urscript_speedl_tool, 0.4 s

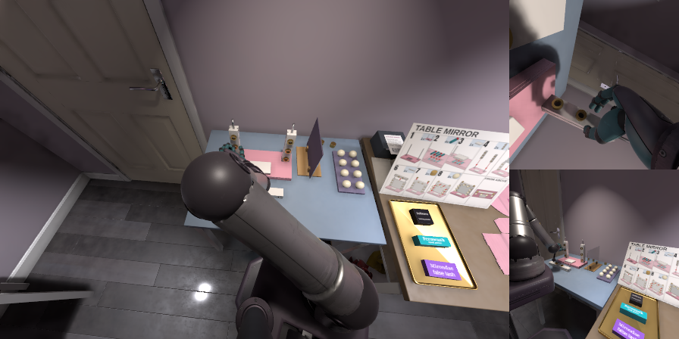R -84 609 486, 7 25 97, -100 0 7, 35, tips 15 22 125, 23 72 126, 6 72 126, -10 40 65, -21 39 59. Base. Camera 745, 0 85 53, 100 0 0

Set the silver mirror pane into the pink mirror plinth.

speedl(in_tool([-0.096, -0.181, -0.095, -0.16, 0.23, 0.27]), a=5)
rq_move(181)
set_thumb([-0.001, 0.004, 0.001])
set_index([0.000, -0.015, 0.001])
set_middle([0.000, -0.016, 0.002])
set_ring([0.000, -0.001, 0.003])
set_little([0.000, 0.000, 0.000])
set_base([0.000, 0.000, 0.000])
